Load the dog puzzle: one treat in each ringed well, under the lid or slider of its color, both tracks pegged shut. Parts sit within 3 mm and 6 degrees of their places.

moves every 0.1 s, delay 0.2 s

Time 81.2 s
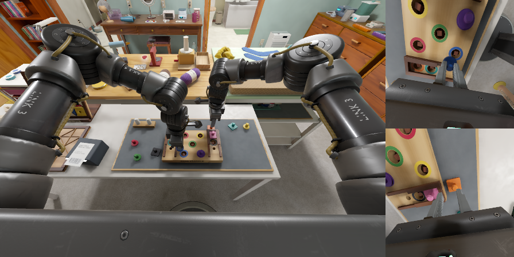C554 R524638359499600500500500600032e570541326 L484635320500600500500500400016e429537327 E501553

R500505501
hold
hold
hold
R500507500 L500506499
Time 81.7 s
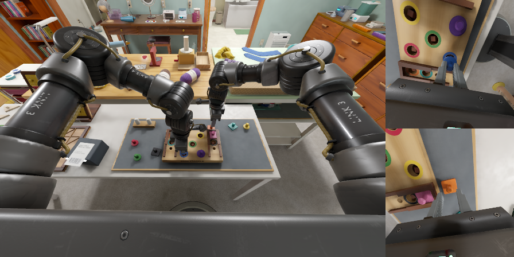C554 R525641361500600500500500600032e569544327 L487636317500600500500500400016e434538328 E501553

R499515500 L500512499
R499519499 L500514500
R500516500 L500511501
R500511500 L500508500
R500506500500500500477 L500506499
R500503499 L500504500
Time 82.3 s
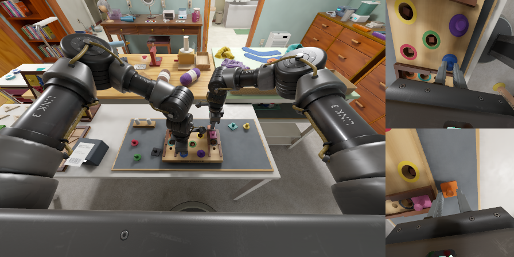C554 R525647361500600500500500600032e568549327 L487640317500600500500500400016e435542328 E501553

L500503500
hold
hold
hold
hold
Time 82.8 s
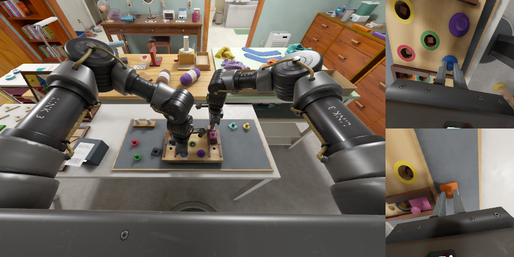C554 R525649361500600500500500600016e568550327 L487642317500600500500500400016e435544328 E501553

hold
L500501500500500500510
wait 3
R500496500 L500495500
R500490500 L500486500
R499479499 L492481502
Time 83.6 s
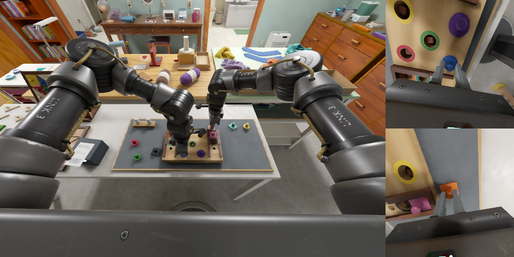C554 R525649361500600500500500600016e567550327 L487642317500600500500500400026e435544328 E501553

R497468497 L478483505
R491459491e501468497 L465489509500500500507
R482456482e497467496 L459494511e459491496
R472464472 L458497511e458493494
R464480464 L458498511e459494492
